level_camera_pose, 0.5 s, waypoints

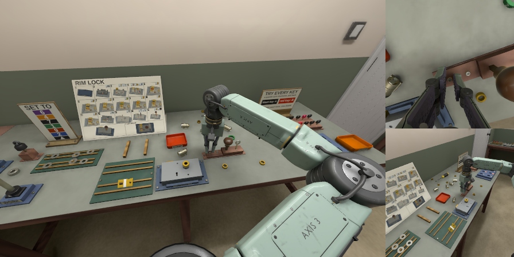R 78 449 434, 0 100 0, 98 0 -20, 13. Base. Camera 491, 0 61 79, 100 0 0
R520612358500600500598500480013 B500500500

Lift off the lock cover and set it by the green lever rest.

R509601349500600500599500511026
